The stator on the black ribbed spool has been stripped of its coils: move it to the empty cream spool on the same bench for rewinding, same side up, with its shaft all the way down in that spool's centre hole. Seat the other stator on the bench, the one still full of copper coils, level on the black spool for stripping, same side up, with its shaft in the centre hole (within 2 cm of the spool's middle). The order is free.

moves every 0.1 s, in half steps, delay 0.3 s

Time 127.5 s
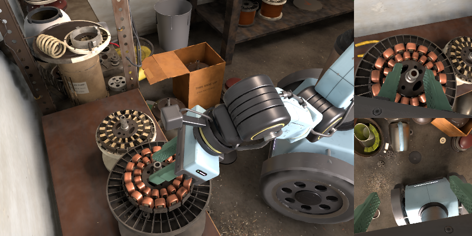C547 R534575447500600500535500594110e577536507 L493603314436576504505500600049e574605351

L554438497500500500532e495490471
L551450497e511492457
L540464498e533496436
L523482500500502497500e530496450
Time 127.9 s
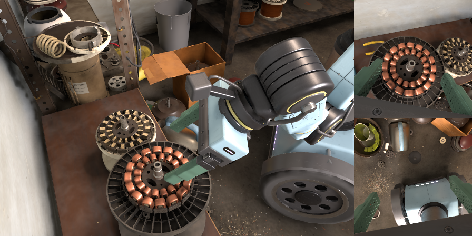C547 R534575447500600500535500594110e577536507 L501590314435576504505500600100e572603348

Le511496480
hold
hold
hold
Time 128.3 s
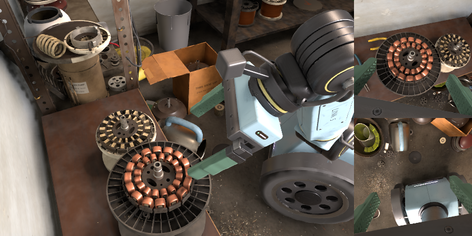C547 R534575447499600500535500594110e577536507 L508583313436577504506500600110e576602338

hold
hold
hold
hold
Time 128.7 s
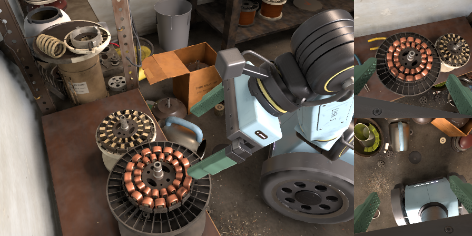C547 R534575447500600500535500594110e577536507 L508583313436577504506500600110e577602337

hold
hold
hold
hold
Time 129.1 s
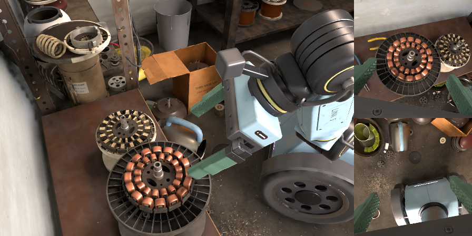C547 R534575447500600500535500594110e577536507 L508583313436577504506500600110e576602337

done
